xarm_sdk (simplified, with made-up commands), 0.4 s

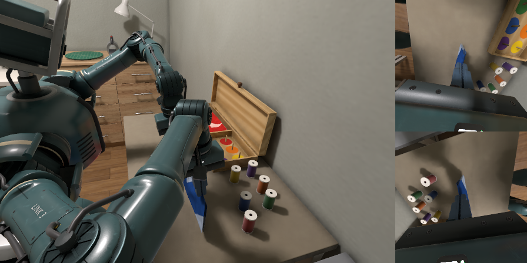R 392 -229 948, 14 0 -99, -99 -2 -14, 2. L 384 -40 948, 14 0 -99, 99 1 14, 2. Base. Camera 244 -612 1354, 28 82 -51, 95 -30 5
right.set_servo_cartesian([391.8, -228.8, 948.5, -172.2, 0.0, -88.8])
right.set_gripper_position(14)
left.set_servo_cartesian([384.4, -40.1, 948.2, 172.1, -0.2, 90.5])
left.set_gripper_position(14)
base.move(0.0, 0.0, 0.0)

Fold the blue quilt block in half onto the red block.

right.set_servo_cartesian([391.7, -228.4, 948.9, -172.1, -0.1, -88.8])
right.set_gripper_position(1)
left.set_servo_cartesian([384.1, -39.3, 948.4, 172.1, -0.1, 90.5])
left.set_gripper_position(0)
base.move(1.8, 51.8, 0.0)
